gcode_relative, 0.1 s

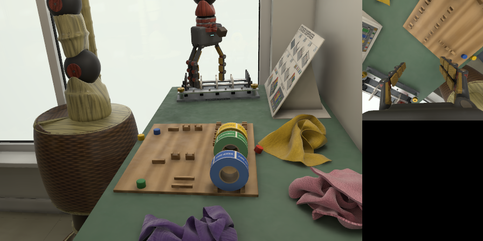R 490 6 150, 0 1 -100, -67 -74 -1, 100. Camera 690 -1101 450, -25 90 -36, 97 24 -7

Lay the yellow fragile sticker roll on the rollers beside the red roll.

G91 G1 X8.9 Y-22.8 Z-0.7 A0.1 B0.1 C-3.9 S100.0
